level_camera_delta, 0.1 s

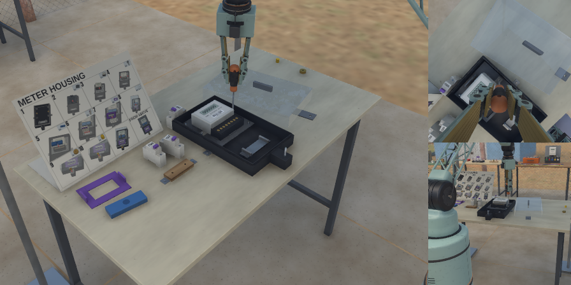R 71 782 1349, 0 100 0, 99 0 -12, 31. Camera 966, 0 62 78, 100 0 0

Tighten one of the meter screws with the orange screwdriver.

R501503500500543500492
